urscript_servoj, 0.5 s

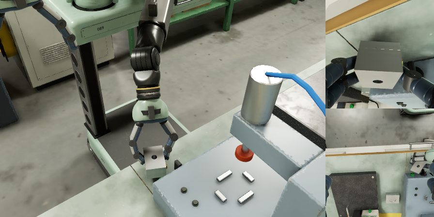R joints 36 116 181 0 -115 -126, 491 -489 377, 1 0 -100, 0 100 0, 126, tips 0 -75 146, 12 74 147, -12 74 147. L joints -44 79 173 -15 -45 -66, 598 -301 53, 53 -26 -81, 45 89 0, 43, tips 0 29 145, 12 -32 146, -12 -32 146. Torso joints 701. Camera 1018 -574 686, -60 42 -68, 58 82 0
servoj([0.6248, 2.0208, 0.181, 0.0003, -2.0109, -2.1947]) # right
rq_move(0) # right
set_thumb([0.000, -0.075, 0.146]) # right
set_index([0.012, 0.074, 0.147]) # right
set_middle([-0.012, 0.074, 0.147]) # right
servoj([-0.7699, 1.3845, 0.173, -0.2533, -0.7922, -1.1441]) # left
rq_move(167) # left
set_thumb([0.000, 0.029, 0.145]) # left
set_index([0.012, -0.032, 0.146]) # left
set_middle([-0.012, -0.032, 0.146]) # left
set_torso([0.701])

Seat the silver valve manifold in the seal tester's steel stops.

servoj([-0.5252, 1.5101, 0.174, 0.3565, -0.9713, -2.1980]) # left
rq_move(198) # left
set_thumb([0.000, -0.006, 0.129]) # left
set_index([0.012, -0.002, 0.136]) # left
set_middle([-0.012, -0.002, 0.136]) # left
